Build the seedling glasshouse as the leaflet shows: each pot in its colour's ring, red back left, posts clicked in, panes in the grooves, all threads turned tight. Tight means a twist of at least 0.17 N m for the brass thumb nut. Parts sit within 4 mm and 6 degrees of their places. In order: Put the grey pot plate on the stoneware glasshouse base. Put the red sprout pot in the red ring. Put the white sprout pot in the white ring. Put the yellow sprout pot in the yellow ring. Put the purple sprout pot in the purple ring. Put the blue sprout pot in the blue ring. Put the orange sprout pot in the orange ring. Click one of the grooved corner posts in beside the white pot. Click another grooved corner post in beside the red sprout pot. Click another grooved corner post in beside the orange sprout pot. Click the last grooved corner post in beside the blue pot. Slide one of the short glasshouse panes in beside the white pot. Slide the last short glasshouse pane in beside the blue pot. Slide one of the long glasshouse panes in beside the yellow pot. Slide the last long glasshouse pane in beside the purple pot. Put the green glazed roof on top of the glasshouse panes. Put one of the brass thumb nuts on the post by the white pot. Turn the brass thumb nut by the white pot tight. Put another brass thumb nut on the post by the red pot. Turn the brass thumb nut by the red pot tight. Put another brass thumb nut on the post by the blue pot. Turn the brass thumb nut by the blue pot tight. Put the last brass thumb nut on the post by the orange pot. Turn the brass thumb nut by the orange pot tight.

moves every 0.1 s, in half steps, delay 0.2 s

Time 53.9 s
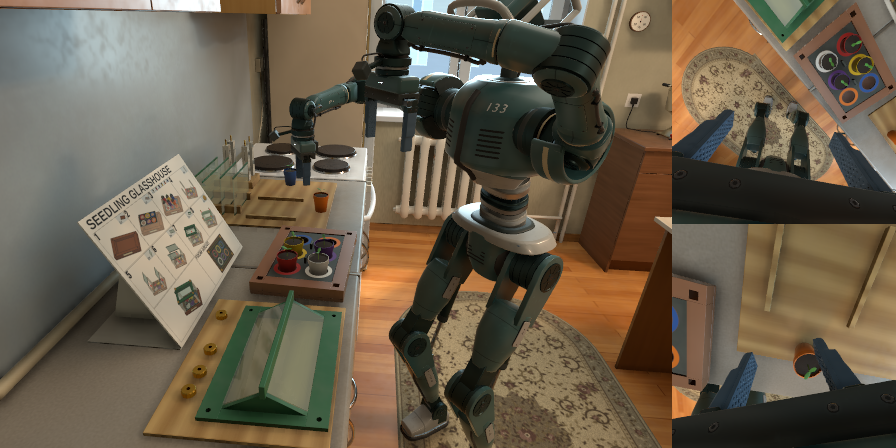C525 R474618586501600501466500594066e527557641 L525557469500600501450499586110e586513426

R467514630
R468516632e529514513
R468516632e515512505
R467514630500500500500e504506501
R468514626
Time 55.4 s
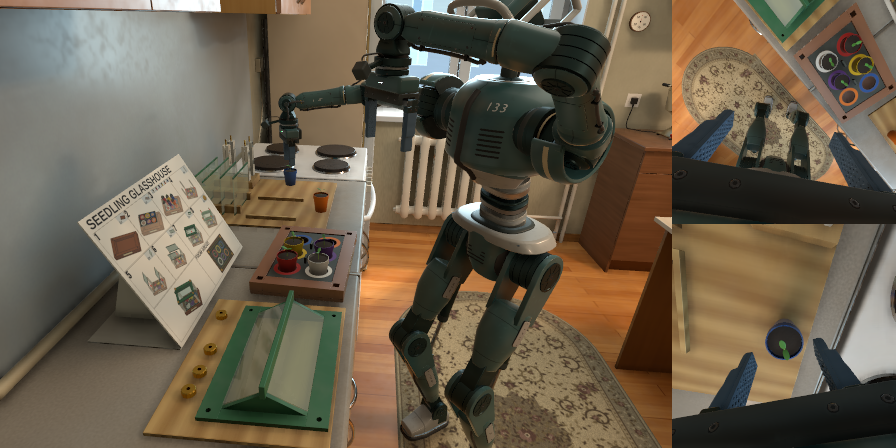C525 R459626652501600501466500594066e532559644 L525557469500600501450499586110e586513426

R500528500
R502544500
R502550502
R502544502
R502530500
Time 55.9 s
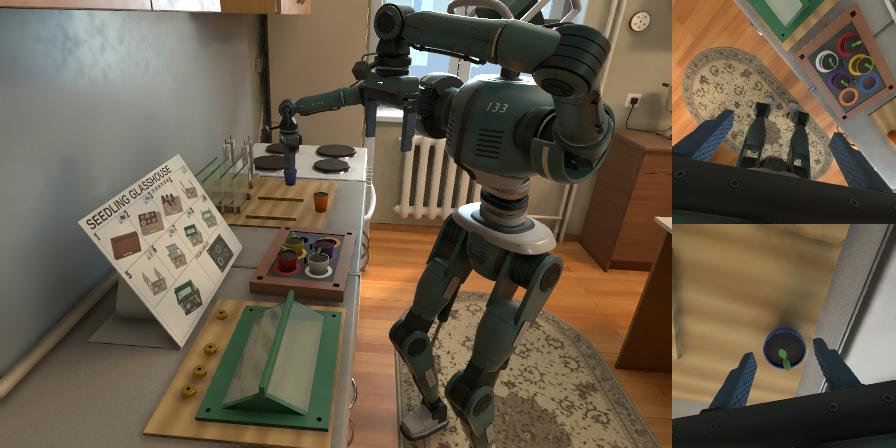C525 R459634653501600501466500594066e530559643 L525557469500600501450499586110e586513426

R500514500
R500504500
hold
R500500500500500500479
hold
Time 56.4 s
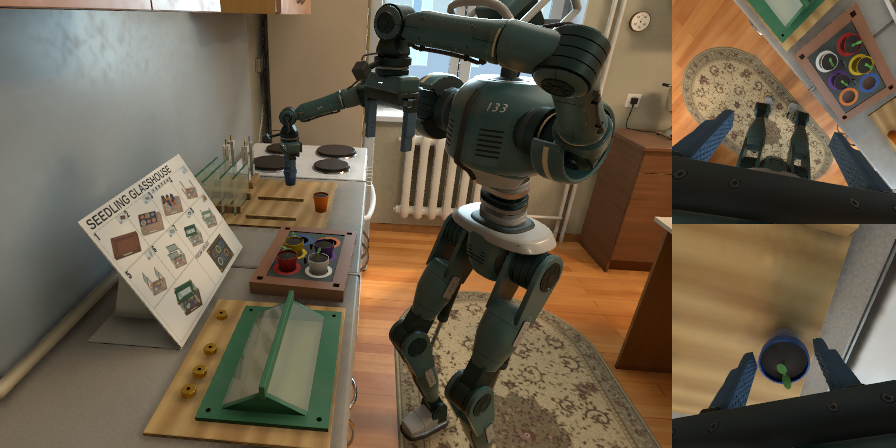C525 R459638653501600501466500594066e529559642 L525557469500600501450499586110e586513426

hold
hold
hold
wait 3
R500482498
R502464491
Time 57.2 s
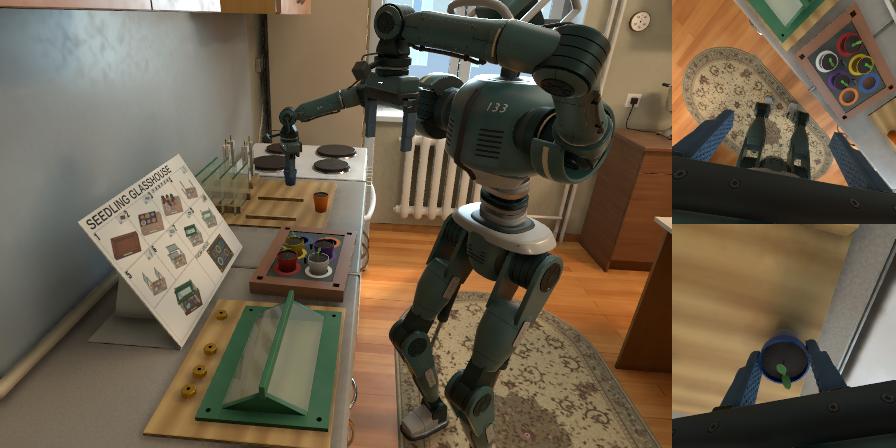C525 R459638653501600501466500594050e529559642 L525557469500600501450499586110e586513426

R506442466
R508428435
R513432406
R518450387
R518470377
